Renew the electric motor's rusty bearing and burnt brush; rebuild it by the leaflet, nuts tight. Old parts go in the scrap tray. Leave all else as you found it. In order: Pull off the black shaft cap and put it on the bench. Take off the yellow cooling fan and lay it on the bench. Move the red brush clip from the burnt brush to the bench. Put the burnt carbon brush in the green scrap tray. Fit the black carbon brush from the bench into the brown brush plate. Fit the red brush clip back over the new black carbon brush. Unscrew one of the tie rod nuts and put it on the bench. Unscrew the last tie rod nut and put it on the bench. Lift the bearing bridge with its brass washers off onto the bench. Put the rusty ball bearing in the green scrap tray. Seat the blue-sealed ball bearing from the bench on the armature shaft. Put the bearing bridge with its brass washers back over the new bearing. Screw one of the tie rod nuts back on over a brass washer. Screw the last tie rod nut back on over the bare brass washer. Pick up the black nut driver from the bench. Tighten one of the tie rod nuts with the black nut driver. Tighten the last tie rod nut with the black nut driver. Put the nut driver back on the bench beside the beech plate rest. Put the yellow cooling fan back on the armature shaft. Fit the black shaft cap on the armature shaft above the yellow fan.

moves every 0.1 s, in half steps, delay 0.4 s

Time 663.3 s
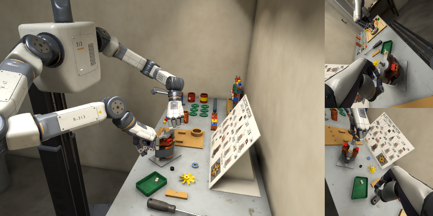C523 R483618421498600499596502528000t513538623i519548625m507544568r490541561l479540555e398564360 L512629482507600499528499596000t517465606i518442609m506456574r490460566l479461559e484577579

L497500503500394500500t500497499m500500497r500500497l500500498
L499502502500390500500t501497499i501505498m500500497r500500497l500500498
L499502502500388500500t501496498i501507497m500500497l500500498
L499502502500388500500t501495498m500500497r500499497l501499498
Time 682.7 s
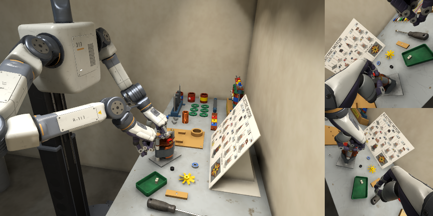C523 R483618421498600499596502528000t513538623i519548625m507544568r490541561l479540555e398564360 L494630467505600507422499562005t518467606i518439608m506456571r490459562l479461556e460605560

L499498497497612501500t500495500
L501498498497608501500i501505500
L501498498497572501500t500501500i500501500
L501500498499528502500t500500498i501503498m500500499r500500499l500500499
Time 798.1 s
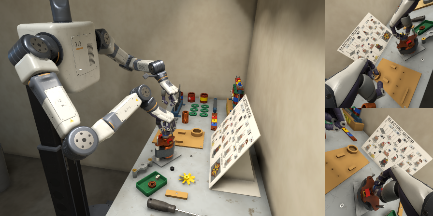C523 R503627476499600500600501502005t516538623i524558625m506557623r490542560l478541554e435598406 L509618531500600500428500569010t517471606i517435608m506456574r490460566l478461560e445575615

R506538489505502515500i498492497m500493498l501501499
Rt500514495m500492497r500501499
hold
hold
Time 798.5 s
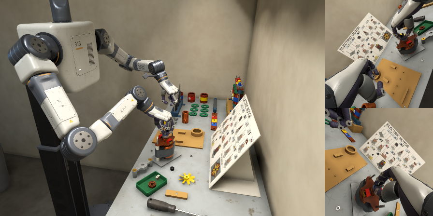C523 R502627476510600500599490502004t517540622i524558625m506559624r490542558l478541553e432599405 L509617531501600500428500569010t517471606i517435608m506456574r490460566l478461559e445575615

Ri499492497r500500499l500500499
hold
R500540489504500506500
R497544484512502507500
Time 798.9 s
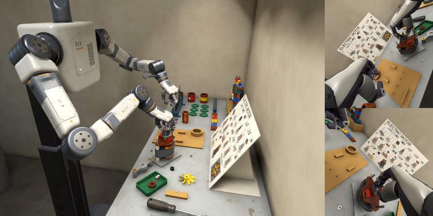C523 R503627476506600501600494502003t517540622i523558625m506558623r490543557l479542552e433598405 L509618531501600500428500569010t517471606i517435608m506456574r490460566l478461560e445575615

R499546485507502515500
R502548490493500525500
R502548494480500520500
R498548495472500506500
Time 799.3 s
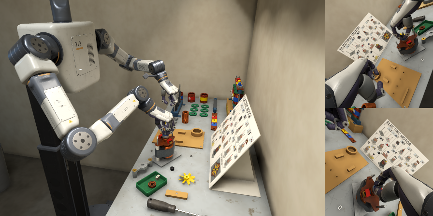C523 R503627475506600505600494502003t517540622i524558625m506558623r490543556l478542551e431599403 L509618531501600500428500569010t517471606i517435608m506456574r490460566l478461560e445575615

R493550491480502490500
R492550486496502481500
R494550483507500492500
R500546483507500511500
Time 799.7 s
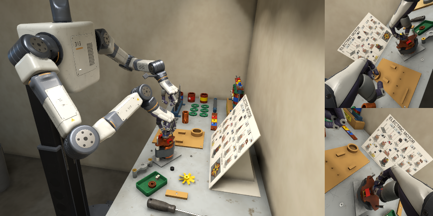C523 R503628476500600497600500502003t518540622i524558624m506557623r490543556l478542551e436597407 L509618531501600500428500569010t517471606i517435608m506456574r490460566l478461560e445575615

R503544486501502520500
hold
hold
hold
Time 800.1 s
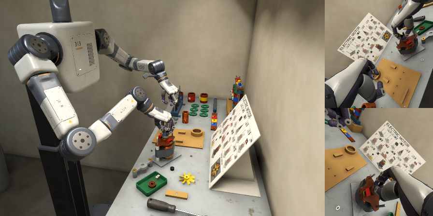C523 R502628475508600500600492503000t521545620i524558625m506558622r490543556l478542551e432598404 L509618531501600500428500569010t517471606i517435608m506456574r490460566l478461559e445575615

hold
hold
R496544488504502506500
R496546483513502505500
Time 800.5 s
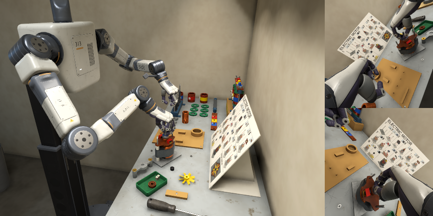C523 R503628475504600500600496502000t521545620i524558625m506557622r490543556l478542551e433598405 L509618531501600500428500569010t517471606i517435608m506456574r490460566l478461560e445575615

R496548483510504512500
R499548487495502524500
R499548491481502523500t496507498i498493498m499495501
R497550492471502508500
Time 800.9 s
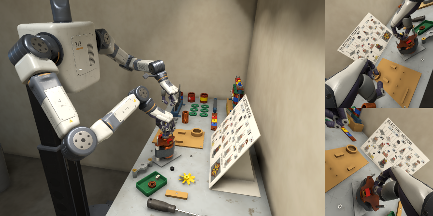C523 R503628475505600505600495502000t521546620i524557624m506557621r490543556l478542551e431598403 L509618531500600500428500569010t517471606i517435608m506456574r490460566l478461560e445575615

R493550491479502492500t495502500i498496499m500498502
R489550485496502481500
R489548483508502490500t496501501i499494498m500498501
R492548482507502511500
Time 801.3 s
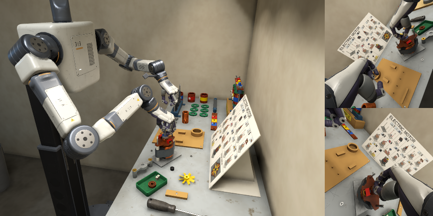C523 R503628475498600497600502502000t521548619i524557625m506555621r490543556l478542551e435597406 L509618531500600500428500569010t517471606i517435608m506456574r490460566l478461560e445575615

R497548486503502520500t496499501
Rt495496502i499494498m500500502
Rt495494503i499495499m500501503
Rt495494503
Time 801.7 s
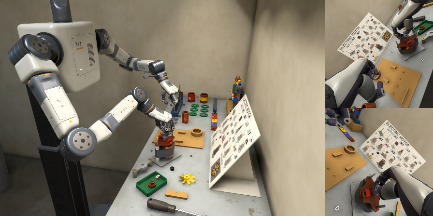C523 R503628475508600500600492502000t521551619i524559625m506554621r490543556l478542551e432599404 L509618531501600500428500569010t517471606i517435608m506456574r490460566l478461560e445575615

Rt495496502i499494498
R492544486
R492534486t495495503i499495498
R494522487t495496502
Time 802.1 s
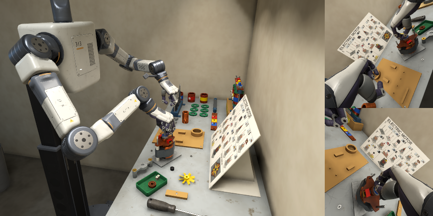C523 R503628475504600501600496502000t521550618i524559626m505554620r490543556l478542551e433598405 L509618531500600500428500569010t517471606i517435608m506456574r490460566l478461560e445575615

R494510487t496498501i499493497m500500502
R494498487i499493498
R494490487t495493503i499497499m501503503r500499502l500500501
R495484490t494485505i499502500m501507503r499499504l500499503
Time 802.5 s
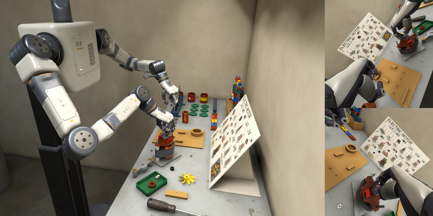C523 R503628475503600500600497502000t521550619i524559625m505554621r490543556l478542551e433598405 L510618531500600500428500569010t517471606i517435608m506456574r490460566l478461559e445575615

R495478490t493481505i500506500m501509502r500499505l500498505
R497474490t492482504r500499504
R500474496499500502500t494488502
R500478500t499496500r500500502l500500502
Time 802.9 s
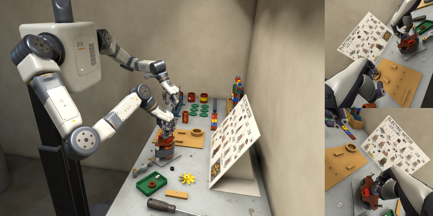C523 R502626474501600500600499501000t522546620i523558625m506557624r490542558l478541552e434598405 L510618531500600500428500569010t517471606i517435608m506456574r490460566l478461560e445575615

R499482502r500500502
R497486501t501502500r500500502
Rr500500502l501500502
hold
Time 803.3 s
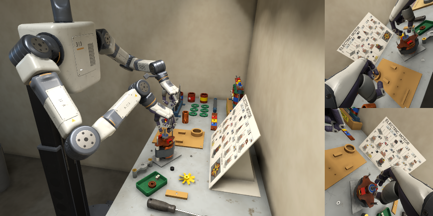C523 R502621473500600499600500501022t514527625i524564625m507564625r490541562l478540557e435596405 L510618530500600500428500569010t517471606i517435608m506456574r490460566l478461560e445575615

hold
Rr500499501l500499501
hold
hold
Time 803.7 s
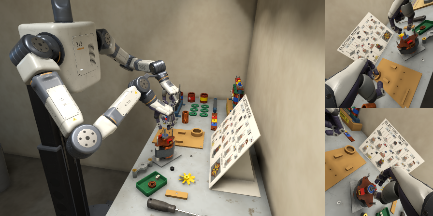C523 R501619473500600499600500501020t515529625i524564625m507564625r490541565l479540559e436596405 L510618531500600500428500569010t517471606i517435608m506456574r490460566l478461559e445575615

R501508503t500501500i500499500m500499500e504496500
R504516506t501507498i499498499m500497499l501500499
R503522503t500503500i500497500m500497500l501500500
R501524503t501507498i499498499m499497499r500500499l500501499
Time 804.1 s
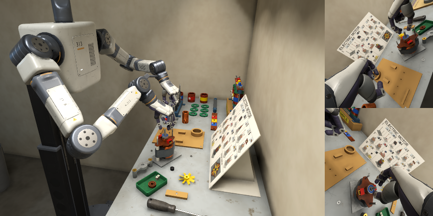C523 R502619473500600499600500501020t515529625i524564625m507564625r490540566l478539560e436596405 L510618531500600500428500569010t517471606i517435608m506456574r490460566l478461560e445575615

R500524500t501512496i499495499m499495498r500500497l500500498
R498522499t500501500i500501500m500499500r499500500l500501500
R498518499t500503499i500499500m500498500r500500499l500500499
R500516500t500508497i500496499m500496499r500501498l500501498
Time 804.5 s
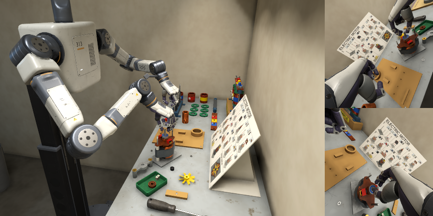C523 R502623474500600499600500501013t515534624i524562625m506561625r490540566l479539559e436596405 L510618531500600500428500569010t517471606i517435608m506456574r490460566l478461560e445575615

R502512501t501515494i499492498m500492497r500500497l501500497
R500512500t501511496i499494498m500494497r500500497l501501498
R501512498t501512496r500500497l501501498
R501514498i499494498m499494497l500500498
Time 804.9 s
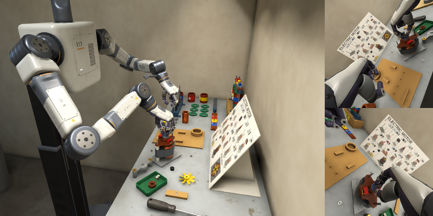C523 R502627474500600499600500501005t516540622i523560624m506558624r490540564l478539558e434597405 L510618531500600500428500569010t517471606i517435608m506456574r490460566l478461560e445575615

Rt501513495r500500497l500500498
Rr500501497l500500498
hold
Ri499493498r500501498l500501498
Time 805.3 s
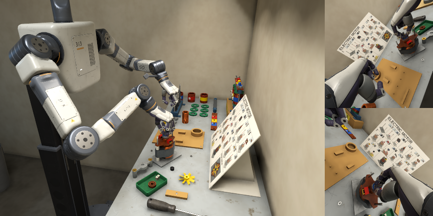C523 R502627474501600499600499501002t516541622i523558624m506557623r490541560l479540555e434598405 L509618531500600500428500569010t517471606i517435608m506456574r490460566l478461560e445575615

hold
R501516498
R501520498t501511496m501495499r499501499l500501499
R501526498
R501532498
R501538498t500510497i499495498m500496498r500501500
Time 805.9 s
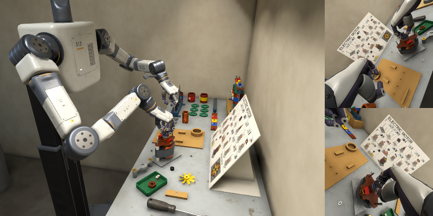C523 R502627474501600499600499501001t516541621i524558624m505556623r490541557l478541552e433598405 L509618531500600500428500569010t517471606i517435608m506456574r490460566l478461559e445575615

R501540496t500508498i499496499m500497499
R501542496500500504500t500507498i499497499m500498499
R500542494507500503500t500509497i499496499m500497499
R500544494508500507500
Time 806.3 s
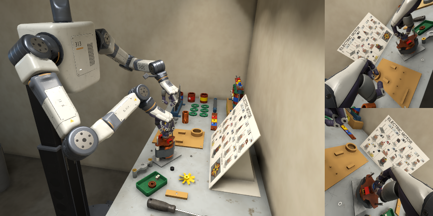C523 R502627474502600500600498501001t516541621i524558624m506556623r490542556l478542551e433598405 L509618531501600500428500569010t517471606i517435608m506456574r490460566l478461560e445575615

R504544495498500516500t501512496i498494499m500496499
R503544497485500518500i498494498m500496498
R500544500477502509500t501513495
R496546499482502497500
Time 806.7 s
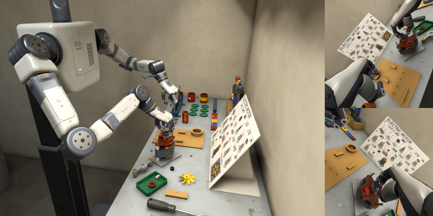C523 R502628474503600504600497501001t516541622i524558624m506556623r490543556l478542551e431598403 L509618531501600500428500569010t517471606i517435608m506456574r490460566l478461560e445575615

R496544494494500487500
R498544493503500493500
R503544493504500506500
R505542493503500516500
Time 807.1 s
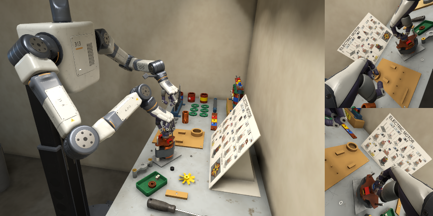C523 R502628475500600496600500501001t516540622i523558623m505555623r490543556l478542551e435598407 L509618531501600500428500569010t517471606i517435608m506456574r490460566l478461560e445575615

hold
R502544494
hold
hold
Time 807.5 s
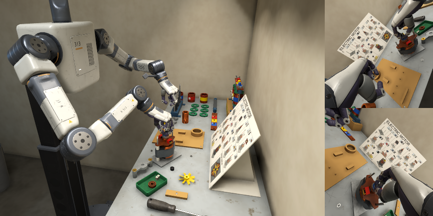C523 R501628475505600500600495502001t516542621i523559623m505556623r490543556l478542551e432598405 L509617531501600500428500569010t517471606i517435608m506456574r490460566l478461560e445575615

R502520494t501506498i499497499m500498499
R502498494t500499500i500499500m500499500
R505482498t500498500i500502500m500502500
R503468499t500500499i500501500m500501500
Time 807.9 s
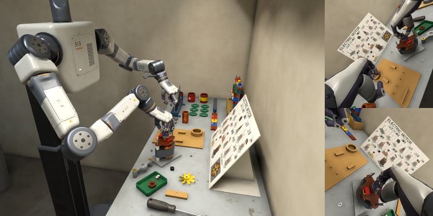C523 R502628475503600500600497502001t516542621i523559623m505556623r490543556l478542551e433598405 L509617531501600500428500569010t517471606i517435608m506456574r490460566l478461560e445575615

R496450499500502500500t500499500i500502500m500503500
R488442491498506499500t500497500i500504500m500504500
R471446470498518499500t499479503i500518502m500519502r500498503l501498502e502492488
R447462448497532501500t499476503i500519502m500522502r500497504l500499503e481502478
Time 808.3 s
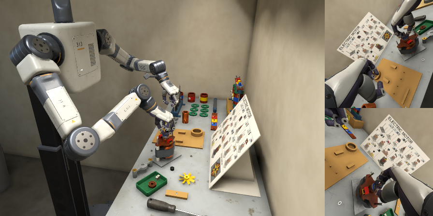C523 R502626474500600499600500501005t516539622i523560623m505557623r490543556l478542551e434598405 L510618531500600500428500569010t517471606i517435608m506456574r490460566l478461560e445575615

R429480428498548499500t499479502i500515501m501518502r500498506l500499504e458514475
R420500423498558499500i500507500l500499503e445522481
R421534427498560499500t500495500l501497504e432528483
R432566438497554501500m500501500r500500502l501498503e422528485
